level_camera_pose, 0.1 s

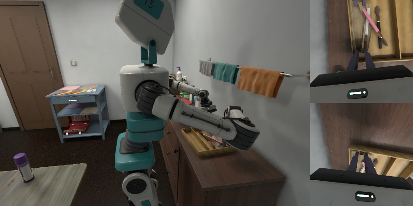R 424 555 743, 11 96 25, -97 15 -17, 22. L 396 555 941, 18 93 -32, -96 10 -24, 22. Base. Camera 588, -1 35 94, 100 2 0
R606639436511596525403515483022 L599639485518593468404510476022 B500500500

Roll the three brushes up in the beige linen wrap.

R606640436 L599640485
